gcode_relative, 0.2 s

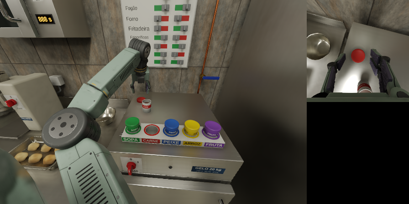R 685 452 76, 29 30 -91, 71 -71 -1, 68. Base. Camera 231 51 343, 71 49 -50, 56 -83 0

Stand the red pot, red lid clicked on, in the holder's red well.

G91 G1 X2.9 Y2.3 Z-9.1 A-0.2 B0.1 C-0.5 S67.9
